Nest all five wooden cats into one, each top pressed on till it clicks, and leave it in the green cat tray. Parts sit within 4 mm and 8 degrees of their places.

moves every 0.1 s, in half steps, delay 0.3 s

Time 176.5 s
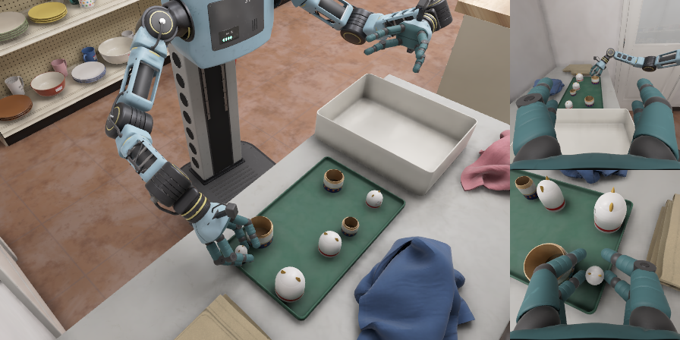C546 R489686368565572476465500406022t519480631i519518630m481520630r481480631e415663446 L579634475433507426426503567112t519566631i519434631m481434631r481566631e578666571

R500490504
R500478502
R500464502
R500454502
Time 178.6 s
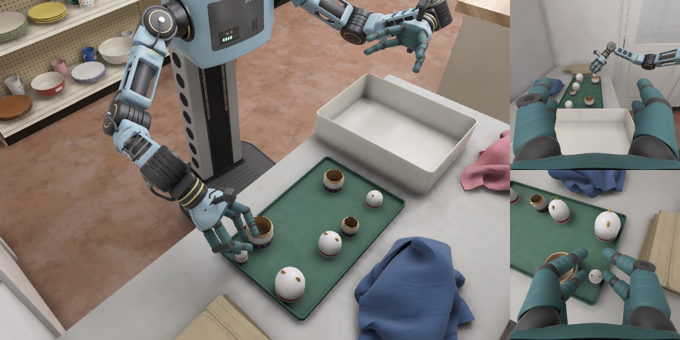C546 R489676368565572476465500406017t519484631i519517631m481517631r481483631e415660444 L579634475433507426426503567112t519566631i519434631m481434631r481566631e578666571

Rt500502499i500496499m500496499r500503499
Rt500509496i500486494m500486494r500514494
Rt500503499i500495498m500495498r500504498
Rt500507497i500489495m500488495r500511495
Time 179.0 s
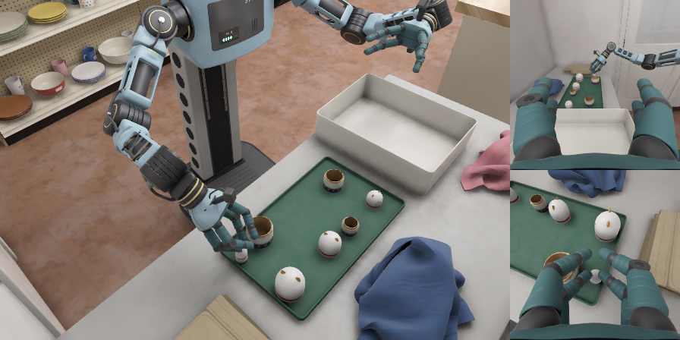C546 R489676368565572476465500406006t519489631i519511631m481511631r481489631e415660444 L579634475433507426426503567112t519566631i519434631m481434631r481566631e578666571

Rt500506498i500490496r500510496
Rt500496502i500504502m500504502r500496502
Rt500499501i500500501m500500501r500500501
Rt500497502i500504502m500503502r500496502
Rt500499501m500502501r500499501
Rr500499501
hold
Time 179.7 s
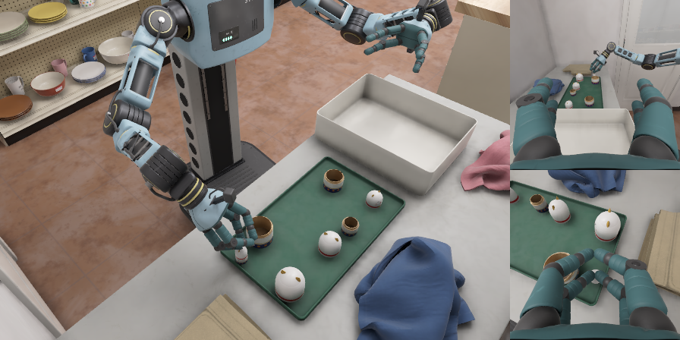C546 R489676368565572476465500406001t519491631i519507630m481508631r481491630e415660444 L579634475433507426426503567112t519566631i519434631m481434631r481566631e578666571

R498500502
R498506500
R498510500
R500512502
R500514502
R500514502
R498514502
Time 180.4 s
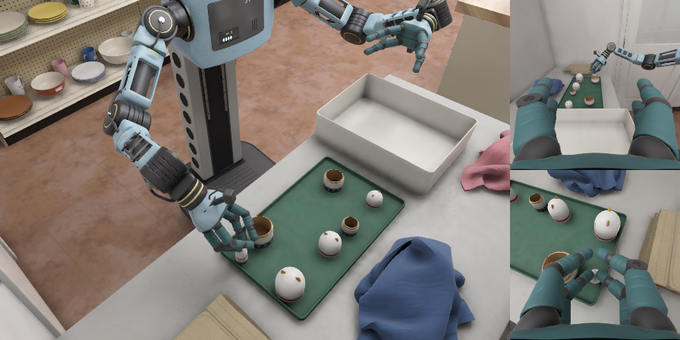C546 R489677368565572476465500406003t519490631i519509631m481509631r481491631e415660444 L579634475433507426426503567112t519566631i519434631m481434631r481566631e578666571

R498514502
R500516502
R500518502
R500522502500500502500
